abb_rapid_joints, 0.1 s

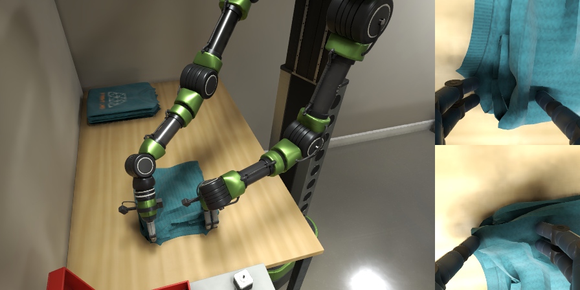R joints -19 42 30 35 -51 114, 666 32 851, -2 -5 -100, -37 -93 5, 67, tips 0 -43 145, 12 41 147, -12 41 147. L joints -4 10 79 45 -102 77, 491 103 849, -4 -11 -99, -37 -92 11, 67, tips 0 43 145, 12 -41 146, -12 -41 147. Torso joints 729. Base. Camera 878 641 1716, -48 -60 -64, -79 62 1
T_ROB_R: MoveAbsJ [-19.5,42.1,30.4,34.9,-51.5,114.1], vmax, fine, tool0;
T_ROB_R: g_MoveTo 66.8;
T_ROB_R: Set_thumb [0.0,-42.7,145.4];
T_ROB_R: Set_index [11.5,41.3,146.7];
T_ROB_R: Set_middle [-11.5,41.2,146.6];
T_ROB_L: MoveAbsJ [-3.8,10.0,79.1,44.9,-102.1,76.6], vmax, fine, tool0;
T_ROB_L: g_MoveTo 67.0;
T_ROB_L: Set_thumb [0.0,42.8,145.4];
T_ROB_L: Set_index [11.5,-41.5,146.5];
T_ROB_L: Set_middle [-11.5,-41.2,146.8];
Set_torso [729.0];
Set_base [0.0,0.0,0.0];

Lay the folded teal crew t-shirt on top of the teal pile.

T_ROB_R: MoveAbsJ [-19.5,42.9,28.1,35.7,-50.2,112.9], vmax, fine, tool0;
T_ROB_R: g_MoveTo 67.1;
T_ROB_R: Set_thumb [0.0,-43.3,145.4];
T_ROB_R: Set_index [11.5,41.6,146.7];
T_ROB_R: Set_middle [-11.5,41.7,147.3];
T_ROB_L: MoveAbsJ [-3.8,10.1,78.0,44.7,-101.4,76.0], vmax, fine, tool0;
T_ROB_L: g_MoveTo 67.4;
T_ROB_L: Set_thumb [0.0,42.9,145.4];
T_ROB_L: Set_index [11.5,-42.1,146.5];
T_ROB_L: Set_middle [-11.5,-40.9,146.8];
Set_base [0.1,0.2,0.0];
